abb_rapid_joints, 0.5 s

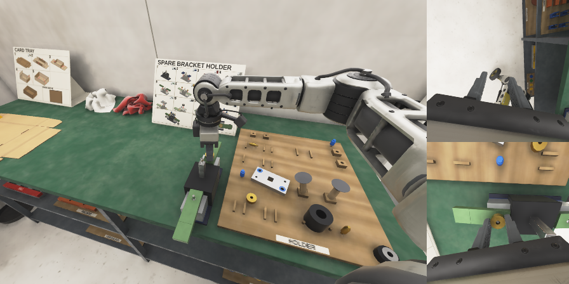R joints 88 35 -92 93 -92 87 167, 475 -147 898, 0 0 -100, -94 33 0, 28. L joints 131 102 -114 120 -89 108 52, 287 443 979, 0 0 -100, 53 -85 0, 44. Torso joints 378. Base. Head -20 40. Camera 120 -29 1261, 72 -26 -65, -34 -94 0
T_ROB_R: MoveAbsJ [87.9,35.5,-91.7,92.9,-92.0,87.1,166.9], vmax, fine, tool0;
T_ROB_R: g_MoveTo 28.4;
T_ROB_L: MoveAbsJ [131.5,101.7,-114.4,119.6,-88.5,108.2,52.1], vmax, fine, tool0;
T_ROB_L: g_MoveTo 43.6;
Set_torso [378.3];
Set_base [0.0,0.0,0.0];
Set_head [-20.0,40.2];

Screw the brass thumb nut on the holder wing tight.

T_ROB_R: g_MoveTo 39.4;
Set_base [0.0,-0.1,0.0];
